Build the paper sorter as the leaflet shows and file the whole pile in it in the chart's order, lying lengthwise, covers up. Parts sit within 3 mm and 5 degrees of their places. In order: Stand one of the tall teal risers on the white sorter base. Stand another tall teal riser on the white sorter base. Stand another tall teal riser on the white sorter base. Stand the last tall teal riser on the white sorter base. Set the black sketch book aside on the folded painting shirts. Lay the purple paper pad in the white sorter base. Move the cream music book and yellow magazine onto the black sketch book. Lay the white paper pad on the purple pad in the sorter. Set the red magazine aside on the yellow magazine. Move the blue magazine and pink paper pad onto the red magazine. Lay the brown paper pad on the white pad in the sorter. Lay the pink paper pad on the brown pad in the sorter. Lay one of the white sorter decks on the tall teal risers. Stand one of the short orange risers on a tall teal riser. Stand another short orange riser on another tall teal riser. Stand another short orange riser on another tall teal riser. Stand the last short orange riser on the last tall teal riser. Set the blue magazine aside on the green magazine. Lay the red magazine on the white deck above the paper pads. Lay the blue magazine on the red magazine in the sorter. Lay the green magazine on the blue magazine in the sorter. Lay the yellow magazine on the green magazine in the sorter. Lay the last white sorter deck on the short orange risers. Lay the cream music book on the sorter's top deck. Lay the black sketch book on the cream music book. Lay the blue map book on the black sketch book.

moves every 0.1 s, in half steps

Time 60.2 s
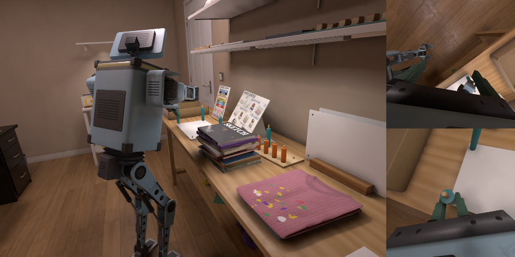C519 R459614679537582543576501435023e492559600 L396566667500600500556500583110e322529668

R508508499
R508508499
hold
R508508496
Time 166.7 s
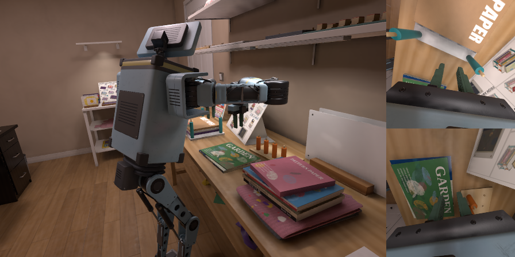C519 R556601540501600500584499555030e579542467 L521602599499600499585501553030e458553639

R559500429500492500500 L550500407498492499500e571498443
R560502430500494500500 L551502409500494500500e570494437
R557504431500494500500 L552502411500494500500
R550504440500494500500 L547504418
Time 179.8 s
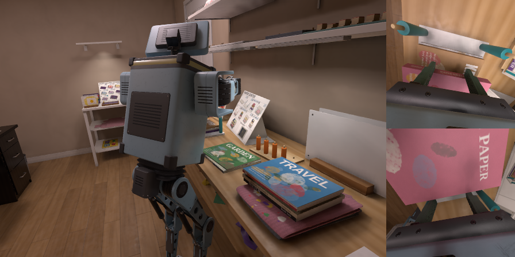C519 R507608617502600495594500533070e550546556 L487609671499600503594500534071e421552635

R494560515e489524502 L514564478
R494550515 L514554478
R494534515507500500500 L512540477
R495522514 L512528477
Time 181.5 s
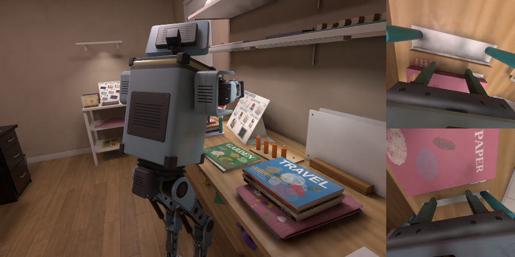C519 R507613614501600498594499533070e554549554 L486617673499600500594500533070e422556634

R516442475502500501460 L497466500500498500500
R532442457e560462473 L493460492500494500500
R550446437503500500500 L486454485500492500480
R560454427504500501500 L478450469500488500500
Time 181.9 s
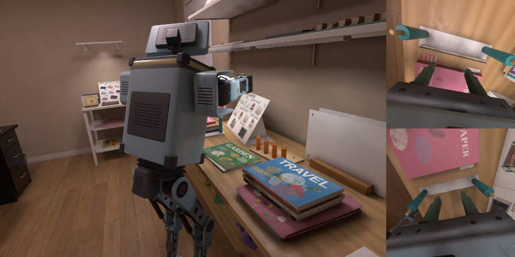C519 R514601605501600501594499533040e567542548 L485608672500600500593500536065e419552634

R563464423503500502500 L471452456498484499500e450478500
R567472421503500502500 L469452449498482499500
R569476419503500502500 L468452446497482500500
R569478419503498502500e574486415 L468452443497480500500
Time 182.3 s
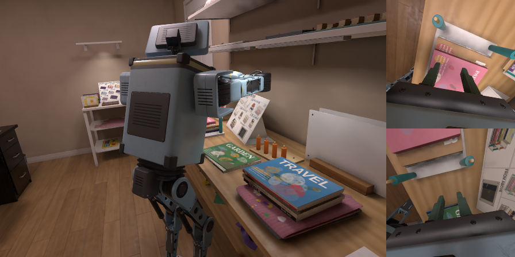C519 R529594588499600505595499533030e586539532 L478597661500600499588500548050e408548634

R569480419503500502500e566486409 L468454443498478499500
R567482418503500502500e561492403 L468454443498480499500
R564480418504500501500e555494397 L468452443497480500500
R565482417504500501500e547496390 L468456443497478500500
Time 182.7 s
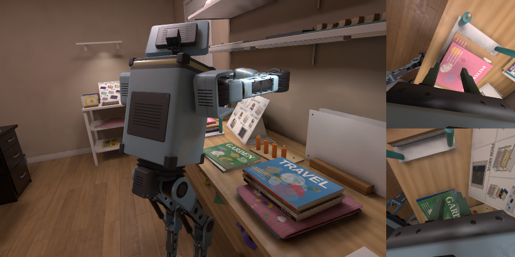C519 R544590570498600509594499533030e599537511 L472587648500600498579501561050e399545632

R567480418503500502500e539494382 L468452443498478499500
R565480417503500502500 L469454442498480499500
R564480418505498504500 L471454443498480499500
R564480418505498504500 L469458444497482500500
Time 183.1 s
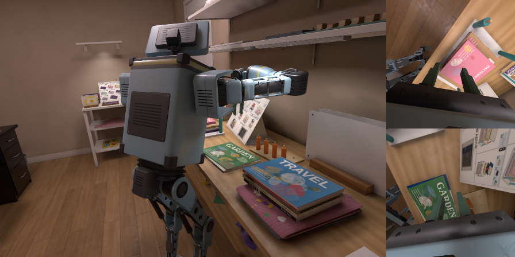C519 R556585554497599512594499533030e606537483 L466578637502600498570500571050e391542630

R563480417504500501500 L471460446497484500500
R563480417504500501500 L475464454497486500500
R563480417505500504500 L479470462497490500500
R561480416505500504500 L486478472498494499500
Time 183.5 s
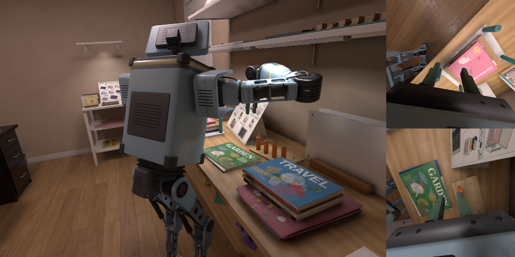C519 R572580534495598517594499533030e603537453 L460569625502600497561501579050e387539628

R561480416506500502500 L492486481498496499500e489488494
R563480417506500502500 L494494491
R563480417504500501500
R563482417504500501500e438510416
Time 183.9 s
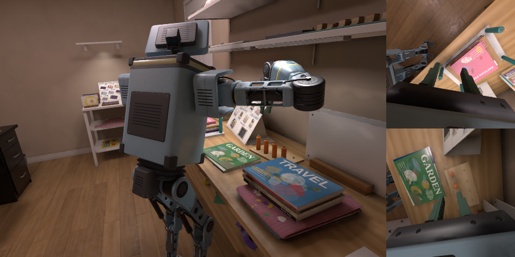C519 R586576515493598521594499534030e590538428 L458567623502600497560501580050e385537627

R564480418506500502500e438516426
R564482418506500502500e443518439
R564482418504500501500
R566484419504500501500 L500500500
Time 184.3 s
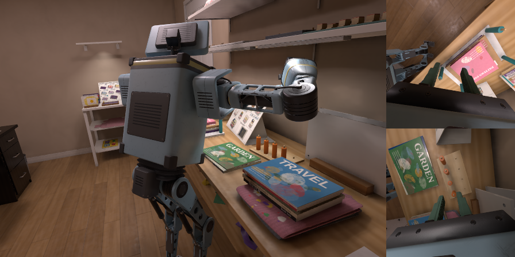C519 R600572497492596525594499533030e577541414 L458567623502600497560501580050e386537627

R567486421504500501500
R571486423504500501500
R572488424504500501500e487506490
R572490424e495508496
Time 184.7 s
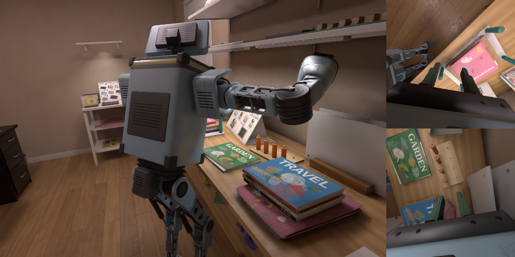C519 R615569479491595529594499533030e572542409 L458567623502600496560501580050e385537627

R575490424503500500500e505502504
R578490426503500500500e513496510
R577492428502500501500e519484514
R577492428500500500500e526478519
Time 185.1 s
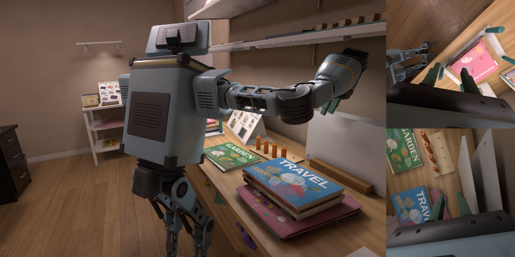C519 R632567462489594531594500534030e574541411 L458567623502600496560502580050e386537627

R579492429
R572492434
R563494443
R548496459
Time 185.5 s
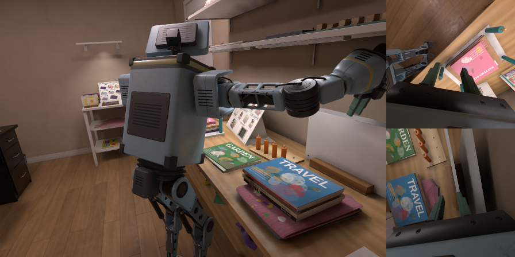C519 R647565447489594531594500534030e581538417 L458567623502600496560501580050e386537627

R532498474
R517500488
R507500498
hold
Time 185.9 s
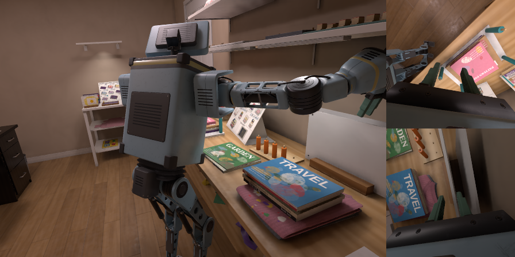C519 R651564444489595531594500534030e584537421 L458567623502600496560502580050e386537627

hold
R505516506498500499500
R507532510
R502542514497500500500
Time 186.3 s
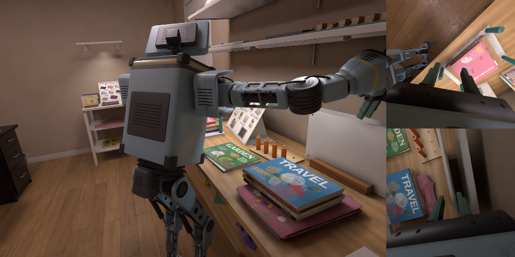C519 R652568445490595530594499534030e584537421 L458567623502600496560502580050e386537627

R498546513
R495548514
R495546514
R498540513
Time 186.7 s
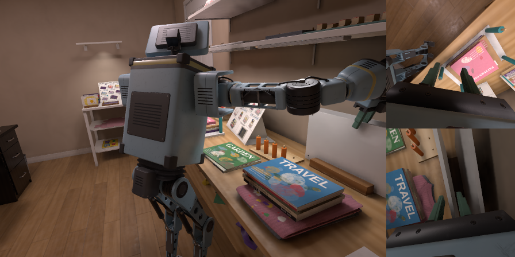C519 R651578448490595529594500534030e582538418 L458567623502600496560502580050e386537627

R497532510
R498518506
R499506502
hold
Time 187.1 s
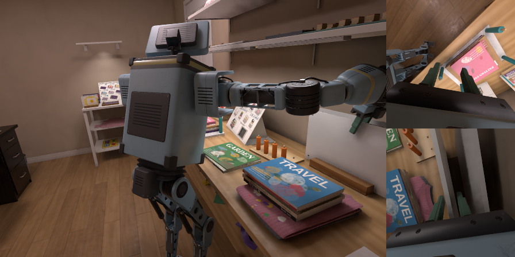C519 R651583449490595529594500534030e581538418 L458567623502600496560502580050e386537627

R500500500
R500500500500500500470
hold
hold
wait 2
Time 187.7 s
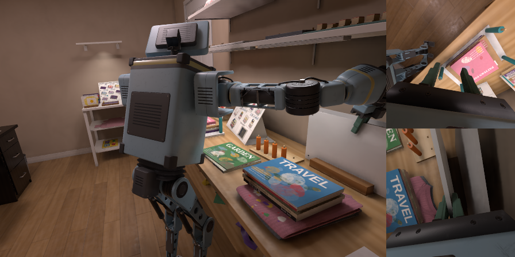C519 R651583449490595529594500534008e581538418 L458567623502600496560502580050e386537627

hold
hold
hold
R500482500
R500462500
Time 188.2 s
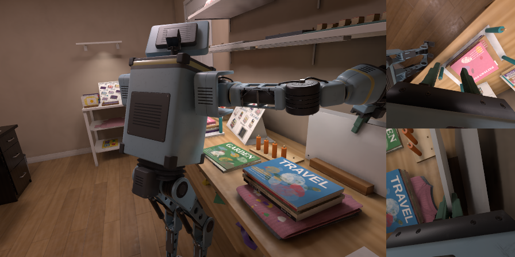C519 R651582449490595528594500534008e581538418 L458567623502600496560502580050e386537627

R499446502
R496438502502500497500
R482446507506500489500e483506482
R464460511509500482500
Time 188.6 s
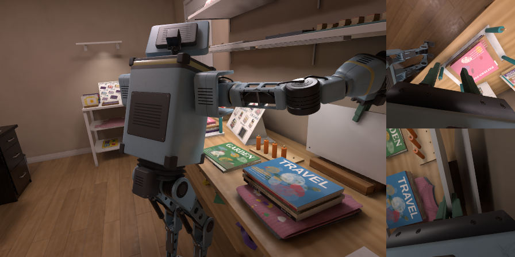C519 R650570450494595529594496533008e580538417 L458567623502600496560502580050e386537627

R448472516511500476500
R434478521512500471500
R429484524513500470500
R430488523513498470500
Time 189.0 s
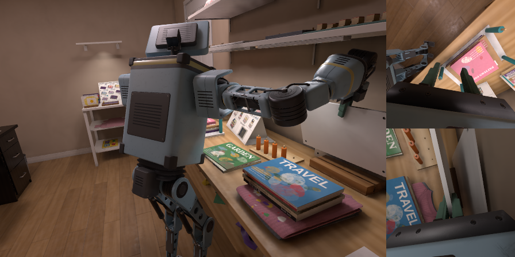C519 R639566453512593535592476532008e563542404 L458567623502600496560502580050e386537627

R432490521514498468500e410542463
R432488521514500468500e410550470
R434486521514500468500e411550478
R437482520514500468500e417548487
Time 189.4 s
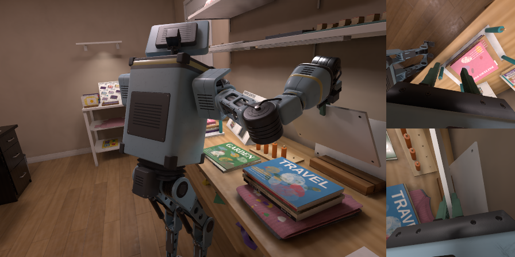C519 R622564459537582544581449529008e543551397 L458566623502600497560501580050e386537627

R441480518512500471500e422550494
R448476516509500474500e439546501
R462482514507498480500e458548506
R476486509507498488500e478546509
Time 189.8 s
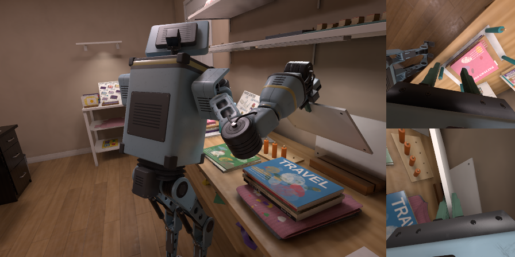C519 R611560462551571549570433525008e530561397 L458566623502600497560501580050e386537627

R489492504505500494500e492528507
R497494500e498510503
hold
R500498500502500497500
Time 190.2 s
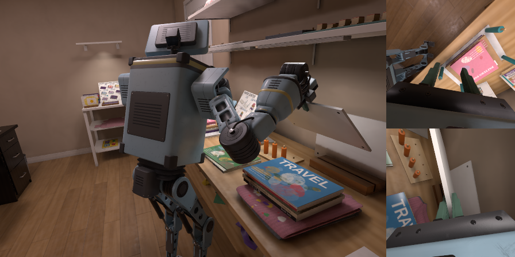C519 R610559463552569550568431524008e529564398 L458567623502600496560501580050e385537627

hold
hold
B500501500
B499504500
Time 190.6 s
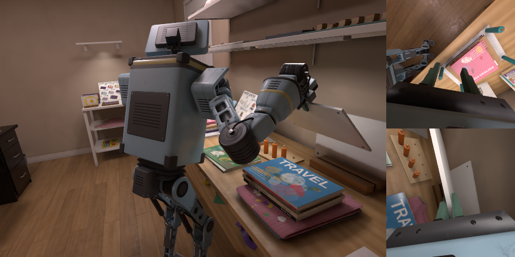C519 R610559463553569550568430524008e529565398 L458567623502600496560502580050e385537627

B499507500
B499510499
B499513499
B498516499
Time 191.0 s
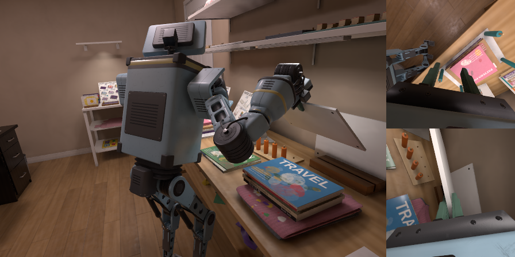C519 R605559465553569550568431524008e525565400 L454567625502600497560502580050e382537629

B497519500
R497496500502500497500 B497521500
B497523499
B497526499
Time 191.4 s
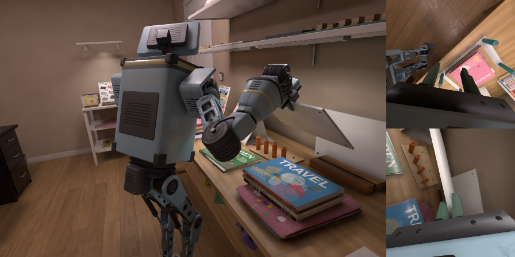C519 R597559469553568550568430523008e516565404 L446567630502600497560502580050e374537634

B497528499
B497530499
R497496500 B496531499
B496533499
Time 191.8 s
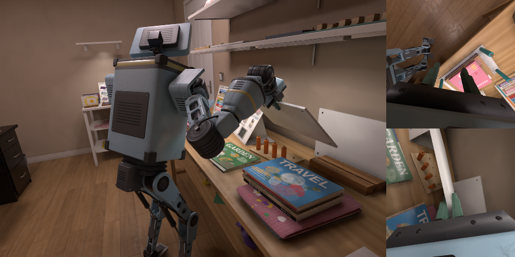C519 R585559476553568550568430523008e505565411 L434567637502600496560502580050e363537641

B496535499
B496536498
B496537498
B496538499
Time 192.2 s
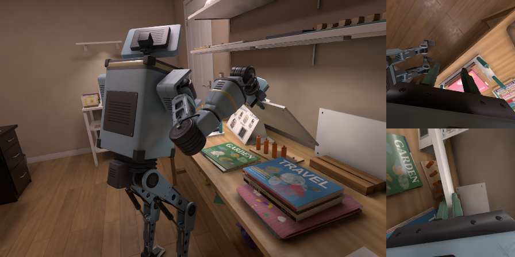C519 R570559483554568550568430523008e490565418 L421567645502600496561502580050e350537649

B495539499
B495539499
B495539498
B495539498
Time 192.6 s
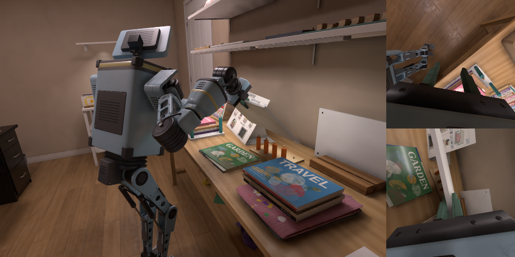C519 R555559491554568549568430523008e475565427 L406567654502600496561502579050e335537658

B496539499
B496539499
B496538499
B495537498
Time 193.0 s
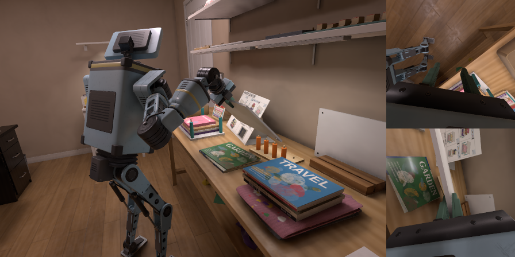C519 R542559499554568549568430522008e460565435 L394567662502600496561502579050e321537667

B495535499
B496534499
B496533499
B496531499
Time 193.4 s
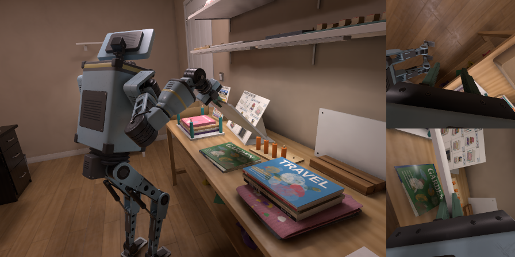C519 R529559506554568549568430522008e446565443 L381567669502600496561502579050e308537675

B497529499
B497527499
B497525499
B497523499
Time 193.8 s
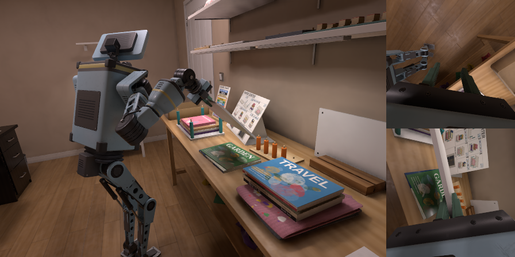C519 R517559512554568549568430522008e435565449 L370567676502600496562502579050e298537682

B498520499
B498517499
B498515499
B499512500
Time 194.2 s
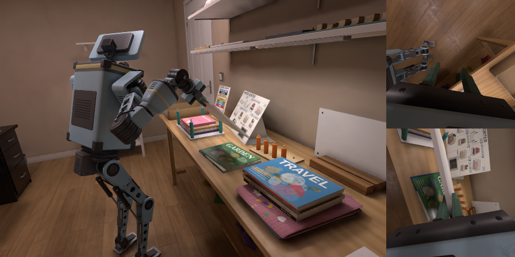C519 R511559516555568549568430522008e428565453 L364567680502600496562502579050e292537686

B499509500
B499506500
hold
hold
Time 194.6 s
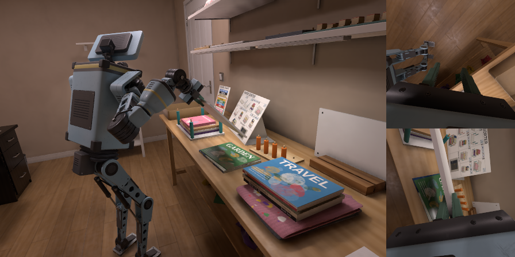C519 R508559517555568549568430522008e426565454 L362567681502600496562502579050e289537688

hold
hold
hold
hold
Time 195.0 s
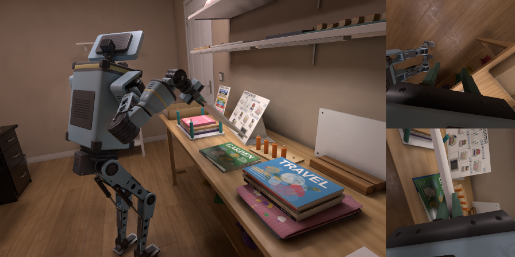C519 R509559517555568549568430522008e426565454 L362567681502600496562502579050e289537688

R504494518
R510490540
R516486562
R520482580e580468503
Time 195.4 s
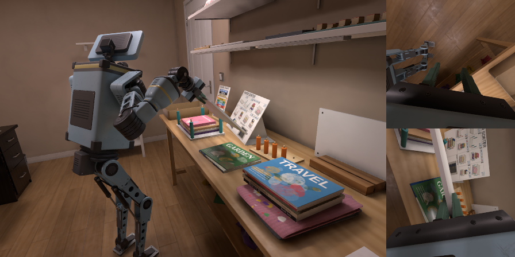C519 R511558525555568548568430521008e432561454 L362567681502600496562502579050e289537688

R523480592e600462510 Le502500501
R525478599e607454521
R525486604500498500500e615458534 Le504514505
R526466602e609450545
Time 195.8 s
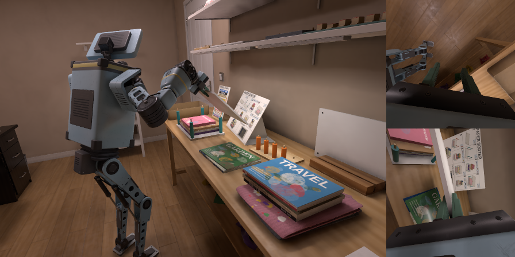C519 R517554549554569548568430522008e456551458 L362567681502600497562501579050e289535687

R520490603e605460557
R520472603e599460565
R515484604502500497500e593460573
R509496604
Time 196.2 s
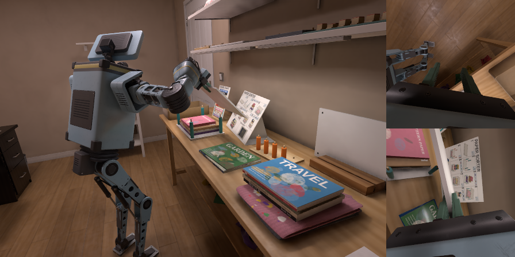C519 R521551572555569548568430522008e479542472 L362567681502600496562502579050e289537688

R502496607
R495498604502498494500
R487508590505498486500
R480516580508498479500
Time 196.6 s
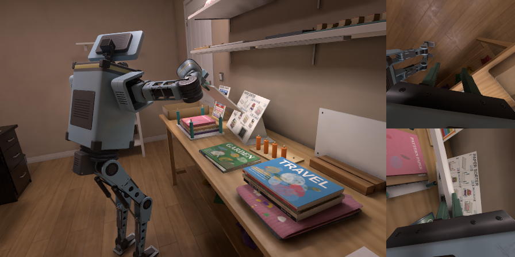C519 R520552594559564550564426520008e493536490 L362567681502600496562502579050e290537688

R473524572510498473500
R470528570510498470500
R465534566508498469500
R460538563508498469500
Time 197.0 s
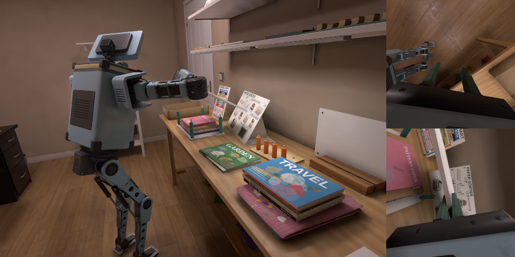C519 R512559609571546554546412515008e501537505 L362567681502600496562502579050e290537688

R457542558508498469500e525518586
R453544552508498469500
R448546549511496468500
R444554545511496468500
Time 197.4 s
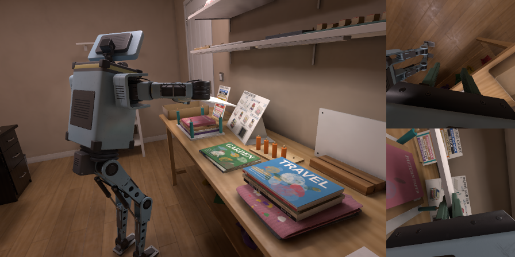C519 R502570620578524558524403508008e505544525 L362567681502600496562502579050e290537688

R443556539508496469500
R441556535509496472500e489554594
R443554532509498474500
R448552529508498476500
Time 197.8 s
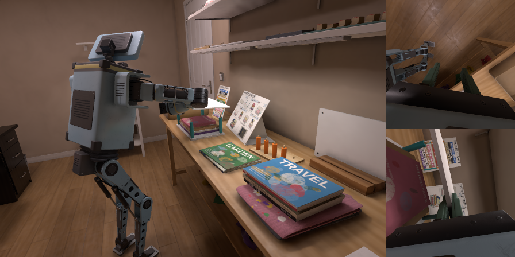C519 R489583628580505559505400502008e503557546 L362567681502600496562502579050e290538688

R459546522505498484500e476554549
R471540516e478552523
R487534508e482548501
R496530502e486540489
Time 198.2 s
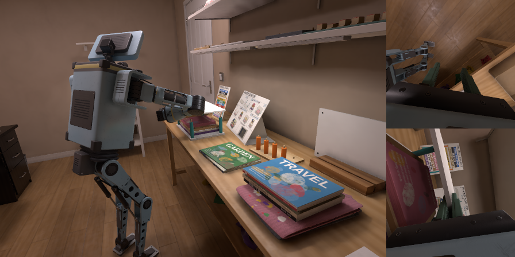C519 R484592631580502560501400501008e498568553 L362567681502600496562502579050e290537688

R500518500e492524491
hold
R500498500504500495500
hold
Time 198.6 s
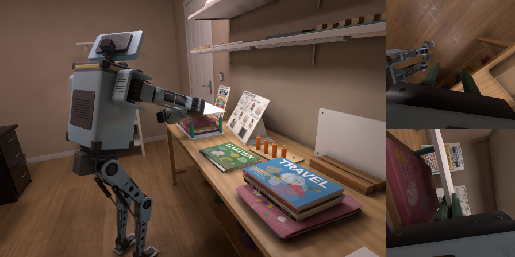C519 R484594631580500560500400500008e497571551 L362567681502600496562502579050e290537688

hold
hold
hold
R498494499
hold
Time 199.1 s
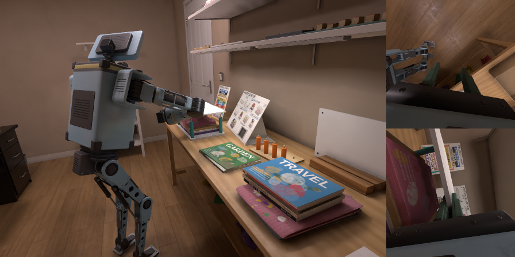C519 R484594631580501560500400501008e497571551 L362567681502600496562502579050e290537688

R500494500
hold
hold
hold
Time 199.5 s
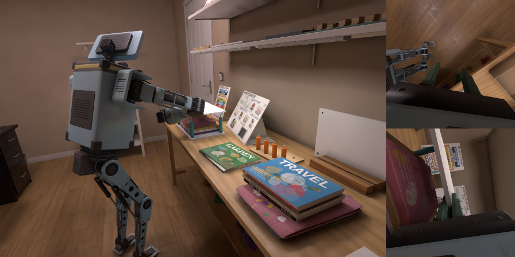C519 R484593631580501560500400500008e498571551 L362567681502600496562502579050e290537688

R489504502504498495500e494516495
R479510502505494496500e489528492
R484508501e492520494
R494500501e498508499
